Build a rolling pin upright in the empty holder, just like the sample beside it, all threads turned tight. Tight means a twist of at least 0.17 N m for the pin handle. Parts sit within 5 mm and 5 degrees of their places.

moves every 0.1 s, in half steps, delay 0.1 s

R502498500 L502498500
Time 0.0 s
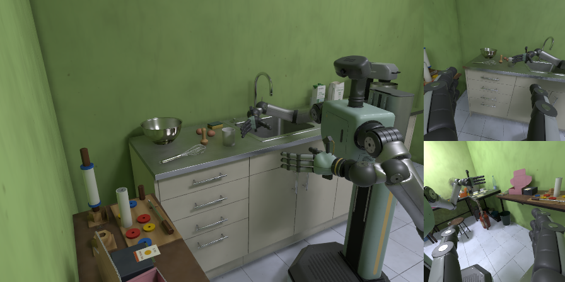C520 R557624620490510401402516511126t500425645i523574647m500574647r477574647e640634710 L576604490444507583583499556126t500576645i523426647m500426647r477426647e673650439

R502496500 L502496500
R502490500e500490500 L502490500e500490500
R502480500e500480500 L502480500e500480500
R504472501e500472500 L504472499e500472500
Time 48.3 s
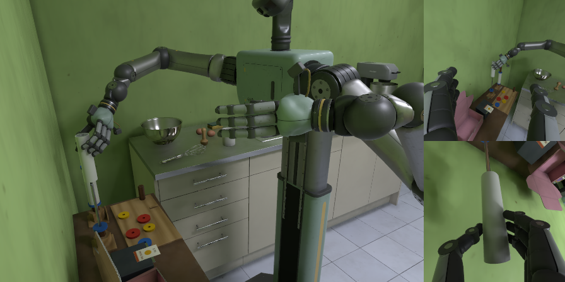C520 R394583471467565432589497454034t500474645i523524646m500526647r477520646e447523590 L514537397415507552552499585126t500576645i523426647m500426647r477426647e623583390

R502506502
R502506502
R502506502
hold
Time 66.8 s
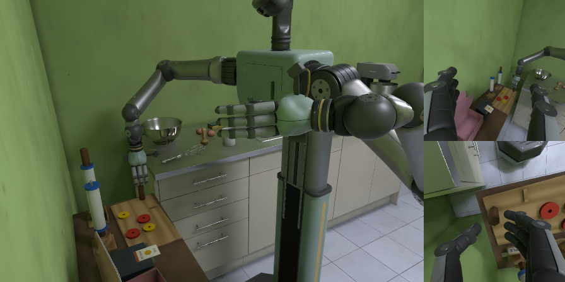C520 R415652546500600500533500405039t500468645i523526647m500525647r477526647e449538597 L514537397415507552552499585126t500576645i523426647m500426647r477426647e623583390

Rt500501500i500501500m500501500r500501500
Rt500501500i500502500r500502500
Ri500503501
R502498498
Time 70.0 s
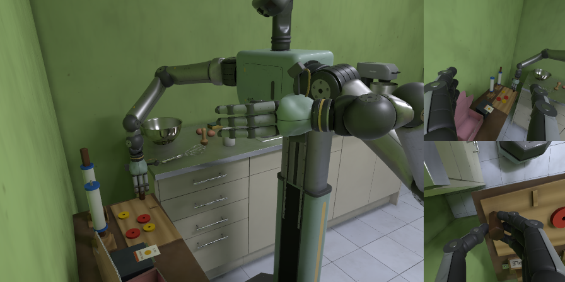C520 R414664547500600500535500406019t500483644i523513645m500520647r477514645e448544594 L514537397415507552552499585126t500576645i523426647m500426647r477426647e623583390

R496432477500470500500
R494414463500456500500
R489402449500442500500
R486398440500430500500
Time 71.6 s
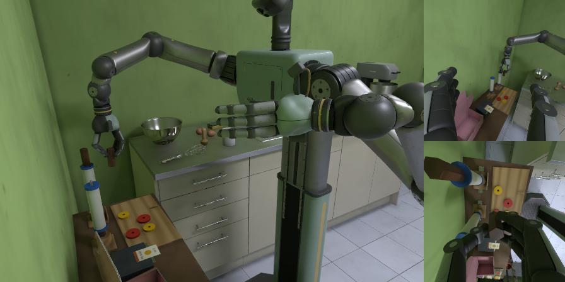C520 R402598499500600500575500567019t500483644i523512645m500520647r477513645e443506558 L514537397415507552552499585126t500576645i523426647m500426647r477426647e623583390

R473486397500438500500
R476496405500450502500
R483506434500466502500
R490508459498480502500
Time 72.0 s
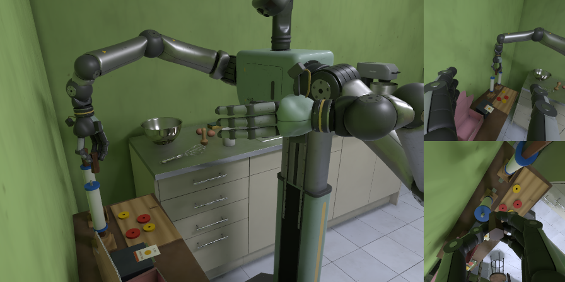C520 R396594476500600501536499593019t500483644i523512645m500520647r477513645e447506531 L514537397415507552552499585126t500576645i523426647m500426647r477426647e623583390

R497506486498490502500
hold
hold
hold
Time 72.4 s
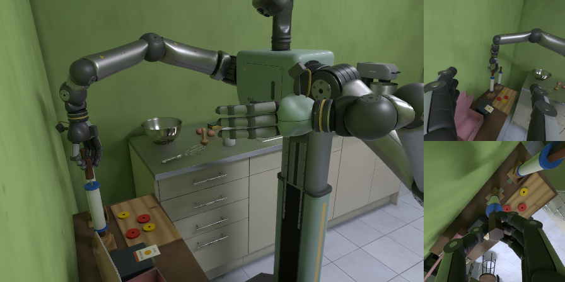C520 R395595470500600500527500596019t500483644i523512645m500520647r477513645e448508524 L514537397415507552552499585126t500576645i523426647m500426647r477426647e623583390

hold
R502498502
R502500504
R501504506
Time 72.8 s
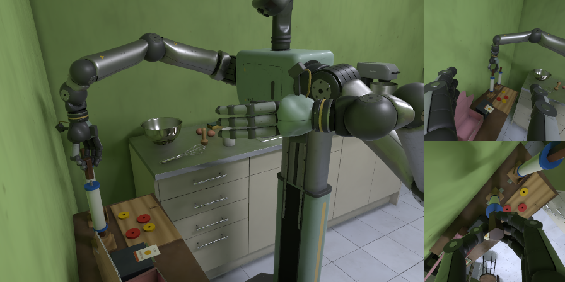C520 R395595470499600500527500596019t500483644i523512645m500520647r477513645e448508524 L514537397415507552552499585126t500576645i523426647m500426647r477426647e623583390

R501506506
R502508504
R504510502
R504510502
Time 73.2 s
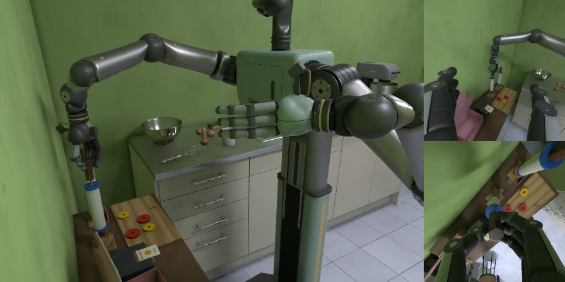C520 R395597470500600500527500596019t500483644i523512645m500520647r477513645e448509524 L514537397415507552552499585126t500576645i523426647m500426647r477426647e623583390

R502508502
R500508502
R500508500i500499500m500489496r500499500
R500508500
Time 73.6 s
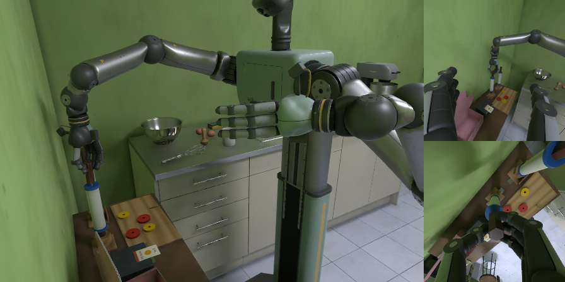C520 R395599470500600500527500596019t500483644i523512645m500520647r477513645e448510524 L514537397415507552552499585126t500576645i523426647m500426647r477426647e623583390

R502508502
R502508502
R502506504
R504498504
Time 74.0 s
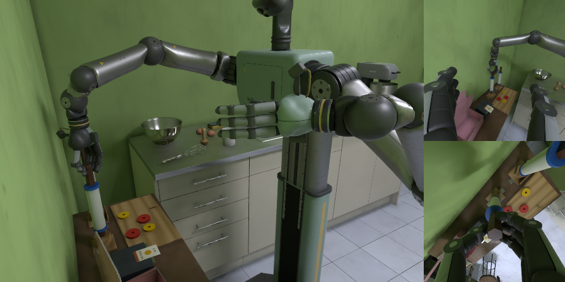C520 R395601469499600500527500596019t500482644i523512645m500519646r477512645e448511523 L514537397415507552552499585126t500576645i523426647m500426647r477426647e623583390

hold
hold
hold
hold
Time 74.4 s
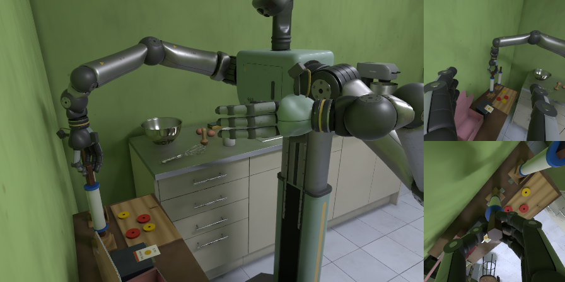C520 R395601469499600500527500596019t500482644i523511645m500519646r477512645e448511523 L514537397415507552552499585126t500576645i523426647m500426647r477426647e623583390

hold
R502498504500516500500
R500498502500536498500
R500500502500568500500
R502498502500598500500
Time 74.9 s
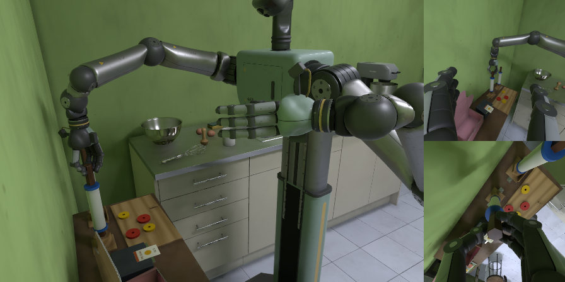C520 R395601469500600500539500592019t500482644i523511645m500519646r477512645e448512522 L514537397415507552552499585126t500576645i523426647m500426647r477426647e623583390

R502498504498610500500e497520494
R501500506498610500500e499512494
R501500506500614500500e501508494
R504498504500612500500e503502486
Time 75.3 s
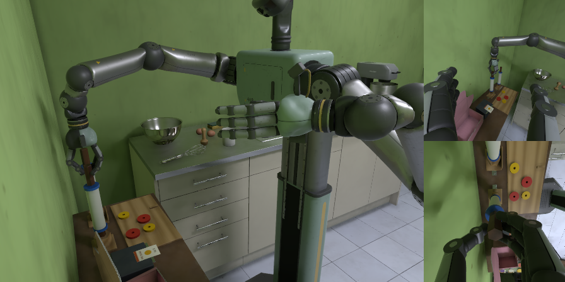C520 R394601469500600500592500538019t500482644i523511645m500519646r477512645e447516522 L514537397415507552552499585126t500576645i523426647m500426647r477426647e623583390

R504500502500614500500e503504490
R504500502500612500500e503506492
R502498502498614500500e503502490
R502498504498614500500e501506492
